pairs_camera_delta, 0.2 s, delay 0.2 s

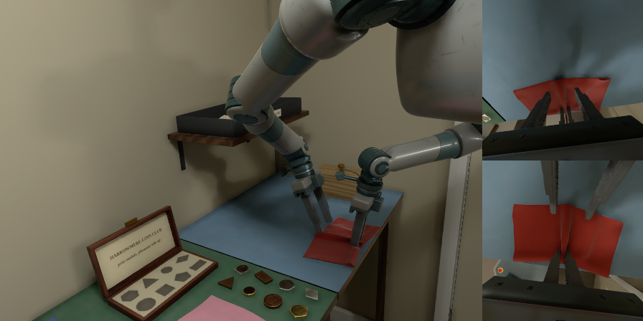R 350 243 1065, -7 92 39, 58 -28 76, 12. L 265 201 1119, 37 93 6, 59 -29 76, 61. Base. Camera 589, -8 -95 -30

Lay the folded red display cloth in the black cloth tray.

R: position x=+0 y=+2 z=+1 rotation rx=+0.0 ry=+0.1 rz=-0.1 grip=-6 | L: position x=+0 y=+17 z=+5 rotation rx=+0.0 ry=+0.1 rz=+0.0 | base forward=+0 left=+0 turn_left=+0.0
